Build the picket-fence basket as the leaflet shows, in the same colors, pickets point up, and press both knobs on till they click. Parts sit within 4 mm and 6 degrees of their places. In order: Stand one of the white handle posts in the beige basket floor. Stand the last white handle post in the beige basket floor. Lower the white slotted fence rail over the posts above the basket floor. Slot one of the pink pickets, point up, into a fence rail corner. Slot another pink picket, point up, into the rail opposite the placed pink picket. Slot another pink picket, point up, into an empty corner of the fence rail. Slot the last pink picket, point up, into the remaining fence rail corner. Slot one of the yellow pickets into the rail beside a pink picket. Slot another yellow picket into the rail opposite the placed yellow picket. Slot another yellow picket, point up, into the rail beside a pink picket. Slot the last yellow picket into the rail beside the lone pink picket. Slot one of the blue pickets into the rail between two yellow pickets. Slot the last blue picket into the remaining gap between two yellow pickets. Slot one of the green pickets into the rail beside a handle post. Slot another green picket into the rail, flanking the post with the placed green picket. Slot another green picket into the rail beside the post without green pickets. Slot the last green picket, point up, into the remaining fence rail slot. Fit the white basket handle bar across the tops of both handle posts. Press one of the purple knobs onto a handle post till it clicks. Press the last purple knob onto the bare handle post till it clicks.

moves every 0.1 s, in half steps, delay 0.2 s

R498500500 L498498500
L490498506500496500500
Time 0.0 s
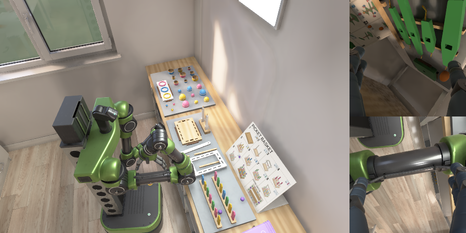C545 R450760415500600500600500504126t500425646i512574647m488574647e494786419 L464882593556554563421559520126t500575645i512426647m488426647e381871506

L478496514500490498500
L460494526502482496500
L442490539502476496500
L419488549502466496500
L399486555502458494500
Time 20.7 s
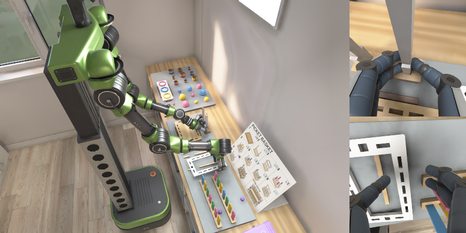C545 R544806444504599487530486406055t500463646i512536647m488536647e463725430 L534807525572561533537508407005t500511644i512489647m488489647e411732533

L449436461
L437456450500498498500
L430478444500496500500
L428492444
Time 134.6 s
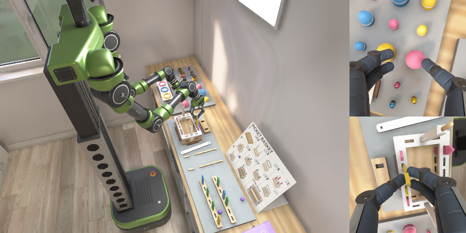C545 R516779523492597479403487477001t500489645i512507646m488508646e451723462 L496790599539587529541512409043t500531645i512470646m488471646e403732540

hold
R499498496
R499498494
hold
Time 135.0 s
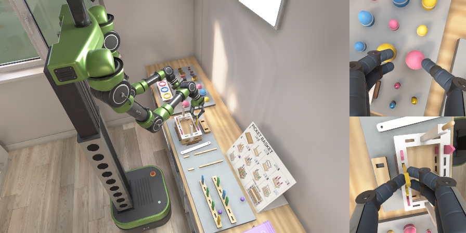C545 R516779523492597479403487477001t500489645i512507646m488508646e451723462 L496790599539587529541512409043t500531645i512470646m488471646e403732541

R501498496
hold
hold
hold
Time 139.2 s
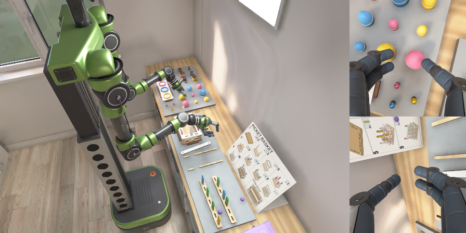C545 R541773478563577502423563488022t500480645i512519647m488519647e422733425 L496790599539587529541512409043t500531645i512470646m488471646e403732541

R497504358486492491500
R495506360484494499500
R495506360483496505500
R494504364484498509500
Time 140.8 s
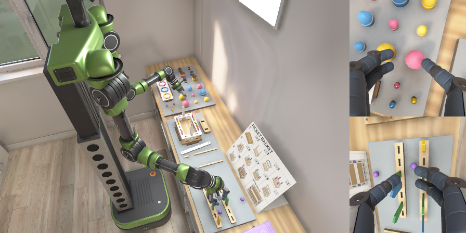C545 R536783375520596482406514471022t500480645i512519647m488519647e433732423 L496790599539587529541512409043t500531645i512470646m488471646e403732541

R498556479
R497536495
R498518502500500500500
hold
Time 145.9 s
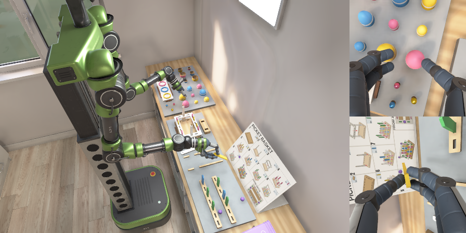C545 R537776447569572490428567484001t500489645i512507647m488508646e408731421 L496790599539587529541513409043t500531645i512470646m488471646e404732541

R429500626505510544500
R410488618503506552500
R397480611502502560500
R388472607501496566500
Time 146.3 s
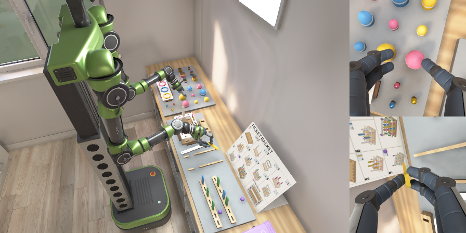C545 R530778466555583489417555491001t500489645i512507647m488508646e415732420 L496790599539587529541513409043t500531645i512470646m488471646e403732541

R385466609498488569500
R387462611493480572500
R394462617492476568500
R405464623493478552500
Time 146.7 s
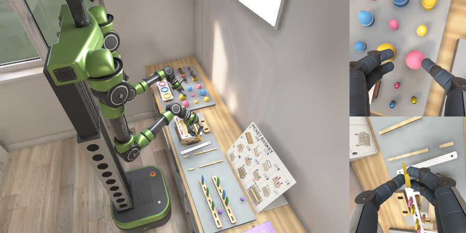C545 R509774488519598489402518489001t500489645i512507647m488508646e426733429 L496790599539587529541513409043t500531645i512470646m488471646e403732541

R417480622495486532500
R438514599499494516500
R459546569
R478560536
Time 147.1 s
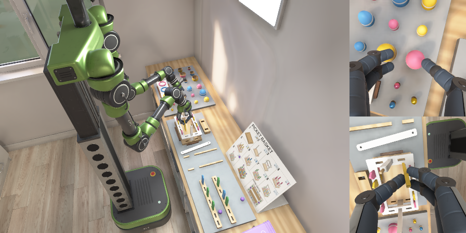C545 R492769508493599485403489477001t500489645i512507647m488508646e434731442 L496790599539587529541512409043t500531645i512470646m488471646e403732541

R491552514
R498532502
hold
hold
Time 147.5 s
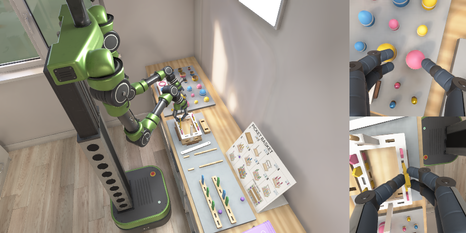C545 R488778515491598485404487477001t500489645i512507647m488508646e435731445 L496790599539587529541512409043t500531645i512470646m488471646e403732541

hold
hold
hold
hold
R499500496
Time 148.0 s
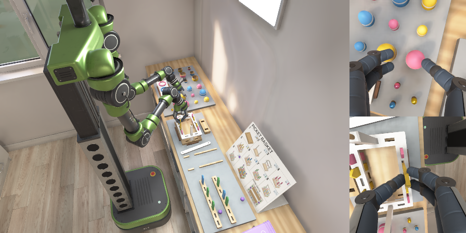C545 R488779515491598485404487477001t500489645i512507647m488508646e435731444 L496790599539587529541512409043t500531645i512470646m488471646e403732541

hold
R499500496
R499498496
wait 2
R501500496500506500500
R501502496500512498500
R501504496500512498500
R499508496500508500500
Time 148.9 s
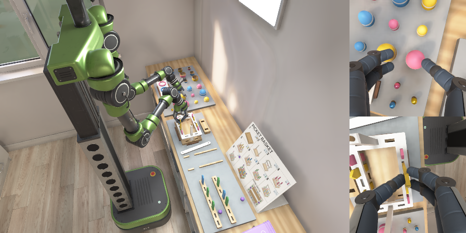C545 R488780515491598485403487477001t500489645i512507647m488508646e434731444 L496790599539587529541512409043t500531645i512470646m488471646e403732541

R496516497
R498528498
R498544498
R498558498
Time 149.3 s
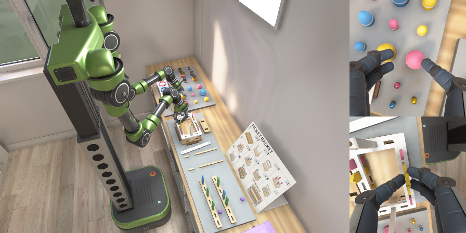C545 R488782514490598486402487483001t500489645i512507647m488508646e435731444 L496790599539587529541512409043t500531645i512470646m488471646e403732541

R498560498
R498554498
R498540498
R498532498
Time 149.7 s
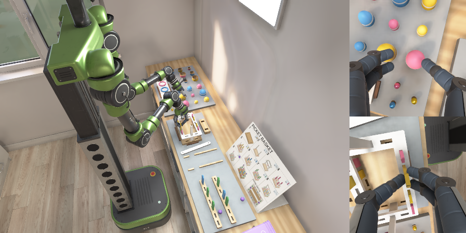C545 R488790514490598486402487483001t500489645i512507647m488508646e435731444 L496790599539587529541512409043t500531645i512470646m488471646e403732541

R498526498t500508497i500491496m500492496
R498524498
hold
hold
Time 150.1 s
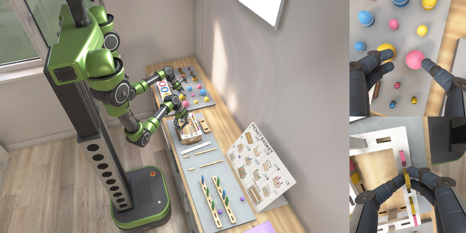C545 R488797514490598486402487483001t500489645i512507647m488508646e435731444 L496790599539587529541512409043t500531645i512470646m488471646e403732541

hold
R498500498
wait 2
Rt500504498i500496498m500496498
R498500498t500501500i500499500m500499500
R498502498t500499500i500502500m500501500
R498498498t500497500i500503500m500503500
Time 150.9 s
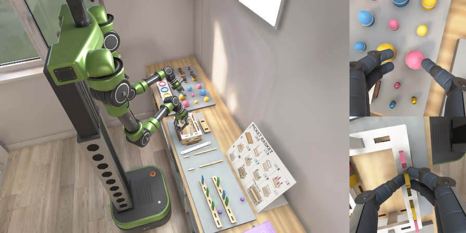C545 R488798514490598486402487483002t500488645i512507647m488508646e435731444 L496790599539587529541512409043t500531645i512470646m488471646e403732541

R500476498t500496500i500504500m500504500
R500446498502500498500t500492500i500510500m500509500
R501418494508500489500t500494500
R503404486515500479500
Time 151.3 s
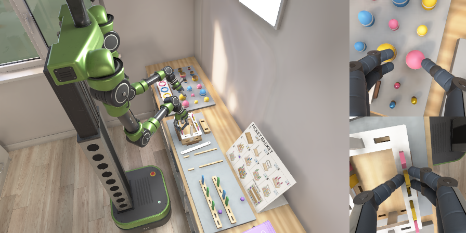C545 R488797514490598486402487483009t500485645i512510647m488511646e435731444 L496790599539587529541512409043t500531645i512470646m488471646e403732541

R508402471527500459500m500503500
R517408457539500443500
R532420433541498431500m500501500
R548432416540498427500
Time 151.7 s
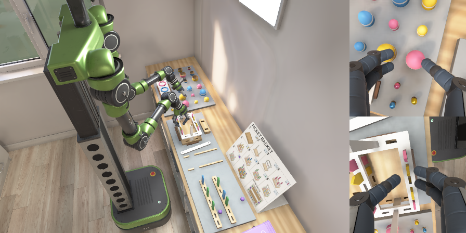C545 R490783513500600493402499482021t500480645i512518647m488518646e431732438 L496790599539587529541512409043t500531645i512470646m488471646e403732541

R559450402531494429500
R564468399522492433500
R566482399514488442500
R566492401509488449500
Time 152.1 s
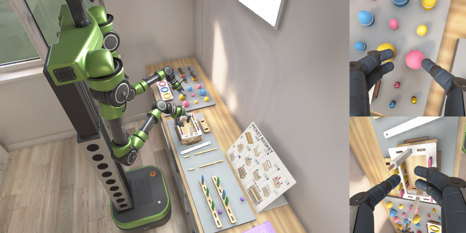C545 R498771501539591515410541486022t500480645i512519647m488519646e418732415 L496790599539587529541512409043t500531645i512470646m488471646e403732541

R564500401502486460500
R561504404498488469500
R560506410494488480500
R556508416490490488500
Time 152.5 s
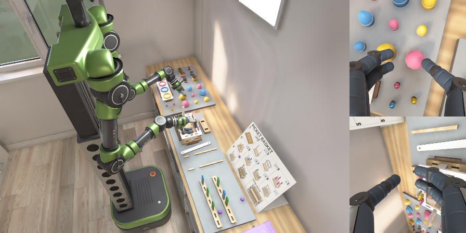C545 R512768483565572525430569484022t500480645i512519647m488519646e402727406 L496790599539587529541512409043t500531645i512470646m488471646e404732541

R557510414486490497500
R558512408483492505500
R553514403481494512500
R543516403479496520500
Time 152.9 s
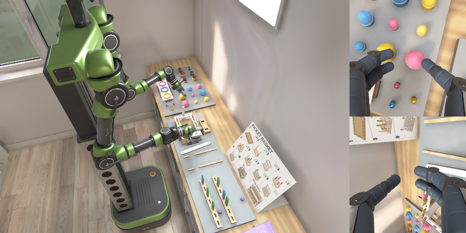C545 R522770468568569525435572475022t500480645i512519647m488519646e396727416 L496790599539587529541512409043t500531645i512470646m488471646e404732541

R529520400477498530500
R517524391474502537500
R499526385472508547500
R480528381470514555500
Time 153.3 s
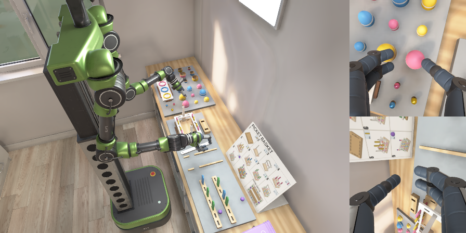C545 R528772455560577520430563467022t500480645i512519647m488519646e398729423 L496790599539587529541512409043t500531645i512470646m488471646e404732541

R465536384468520563500
R455548391470526567500
R458562407469528569500
R469576432472524564500
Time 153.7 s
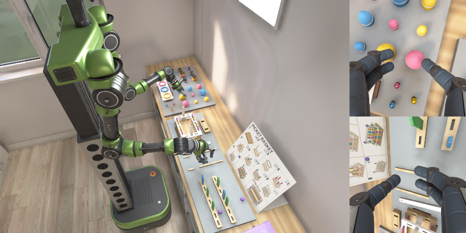C545 R525779433531595501411529464022t500480645i512519647m488519646e407731429 L496790599539587529541512409043t500531645i512470646m488471646e403732541

R484580460479518553500
R493572484
R497552495
R496528501497500504500
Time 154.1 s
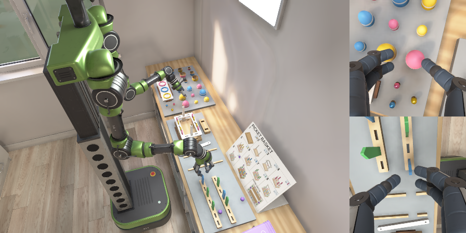C545 R520791421495599485403492475022t500480645i512519647m488519646e420733428 L496790599539587529541512409043t500531645i512470646m488471646e403732541

hold
hold
hold
R500500500
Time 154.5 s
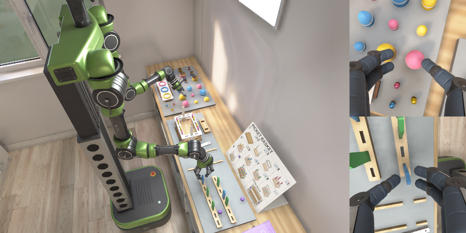C545 R519796421492598483404488476022t500480645i512519647m488519646e421733428 L496790599539587529541512409043t500531645i512470646m488471646e403732541

hold
hold
hold
R498500502
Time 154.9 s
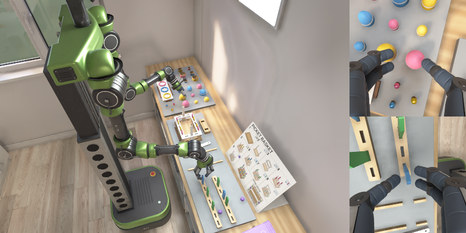C545 R519797421492598483404488476022t500480645i512519647m488519646e421733428 L496790599539587529541512409043t500531645i512470646m488471646e403732541

hold
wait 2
R496510499t500502500i500496499m500497500
R494518499500500498500t500504500i500494499m500495500
R494518499i500495500
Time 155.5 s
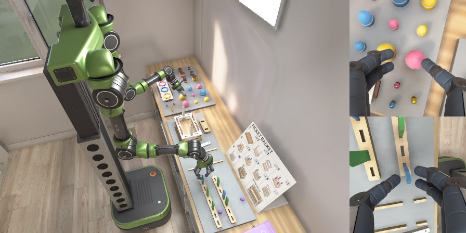C545 R519797421492598483404488476022t500480645i512519647m488519646e421733428 L496790599539587529541512409043t500531645i512470646m488471646e403732541

R496510497t500504500i500496500m500495500
Rt500504500i500496500m500495500
Rt500504500i500495500m500495500
Rt500504500i500495500m500495500
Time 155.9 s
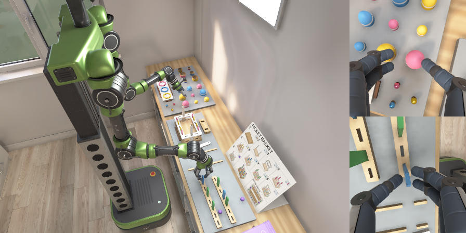C545 R519799421492598483404488476012t500484645i512513647m488513647e420733428 L496790599539587529541512409043t500531645i512470646m488471646e403732541

Rt500504500i500495500m500495500
Rt500504500i500495500m500495500
Rt500501500i500499500m500499500
Rt500504498i500497498m500497498
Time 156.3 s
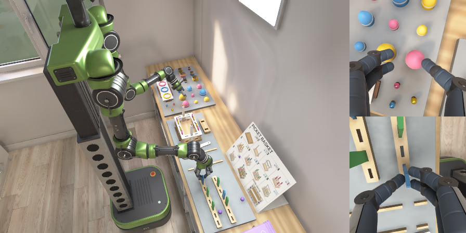C545 R519799421492598483404488476003t500488645i512509647m488509647e420733428 L496790599539587529541512409043t500531645i512470646m488471646e403732541

R498500500t500508496i500494497m500494497
R498486500t500510495i500492496m500492496
R498460500
R500426502t500509496i500492496
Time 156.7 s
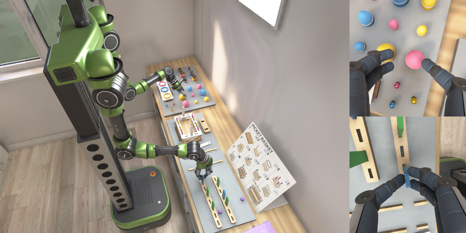C545 R519799421492598483404488476002t500489645i512508647m488508647e420733428 L496790599539587529541512409043t500531645i512470646m488471646e403732541

R501394504m500492497
R503376513505494487500i500492497
R507372526514484464500
R514392550522472443500
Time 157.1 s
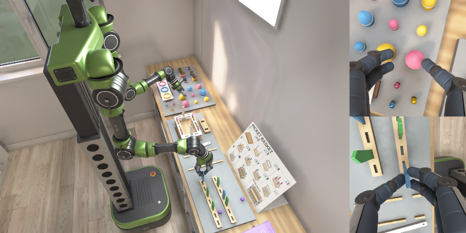C545 R519787422493598483404489476001t500489644i512508646m488508646e420733428 L496790599539587529541513409043t500531645i512470646m488471646e403732541

R527418577526464432500
R536456600529462430500
R544492613532468437500
R545520616532478445500
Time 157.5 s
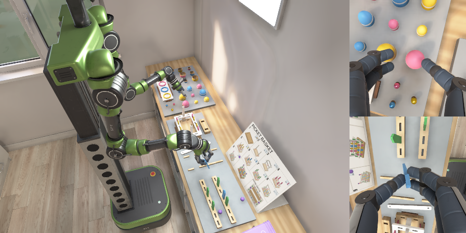C545 R523770431525597496410521461001t500489644i512508646m488508646e410731428 L496790599539587529541512409043t500531645i512470646m488471646e403732541

R545536616531488451500
R537538608527498459500
R525534597523504468500
R516528587519506475500
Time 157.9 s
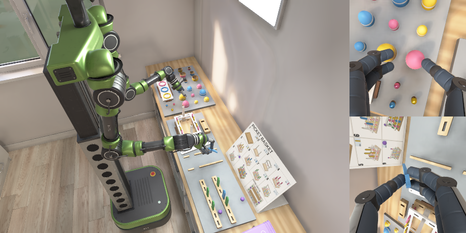C545 R532772451553583516428554457001t500489644i512508646m488508646e404730426 L496790599539587529541513409043t500531645i512470646m488471646e404732541

R510524590516510483500
R506526599513514488500
R500520606509516494500
R495516603506516499500
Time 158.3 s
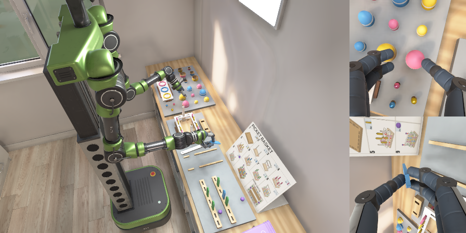C545 R536777469565572522435569468001t500489644i512508646m488508646e408731422 L496790599539587529541512409043t500531645i512470646m488471646e403732541

R488512596503518507500
R482510598501520515500
R476508607497524524500
R469502618493524535500
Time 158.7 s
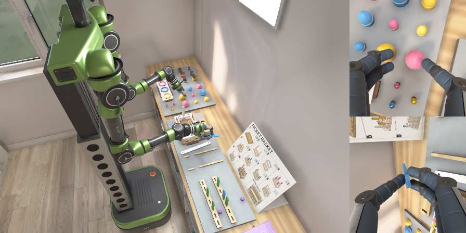C545 R535779484567572518432569475001t500489644i512508646m488508646e415732421 L496790599539587529541513409043t500531645i512470646m488471646e403732541

R464496623489522545500
R457484626486518556500
R451472625483514564500
R442452619481504572500
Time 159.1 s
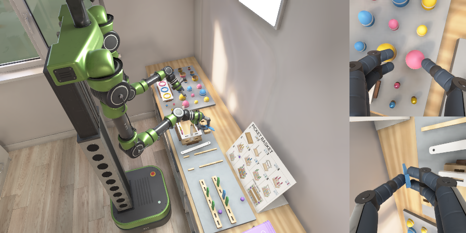C545 R529780506550587505415550484001t500489644i512508646m488508646e431732435 L496790599539587529541513409043t500531645i512470646m488471646e403732541

R436440609480496576500
R441462588477490573500
R452498565472488566500
R470532537476490544500
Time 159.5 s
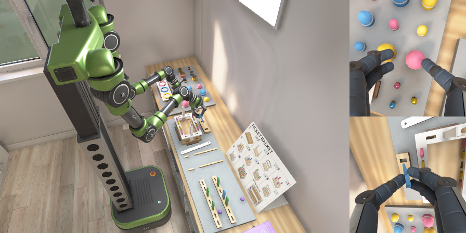C545 R520774523516599495403515482001t500489644i512508646m488508646e442729450 L496790599539587529541512409043t500531645i512470646m488471646e403732541

R485544515487496524500
R494536501
hold
hold
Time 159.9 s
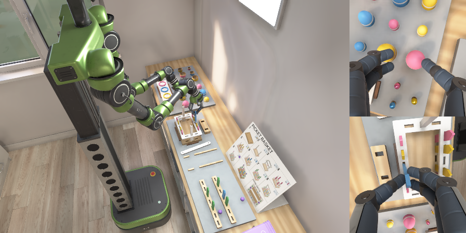C545 R514779530492598483403488477001t500489644i512508646m488508646e452721465 L496790599539588529541512409043t500531645i512470646m488471646e403732540

hold
hold
hold
R500504498500496500500
R500510498502494502500
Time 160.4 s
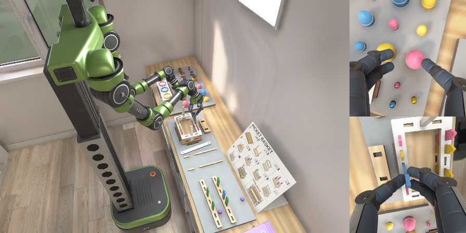C545 R514780530492598483403488477001t500489644i512508646m488508646e452721465 L496790599539587529541512409043t500531645i512470646m488471646e403732541

R498518498
R498528498
R498544498
R498558498
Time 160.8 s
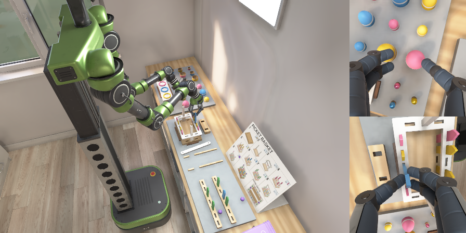C545 R515782530491598483404487475001t500489644i512508646m488508646e452721465 L496790599539587529541512409043t500531645i512470646m488471646e403732540

R498560498
R498554498
R498540498
R498530498
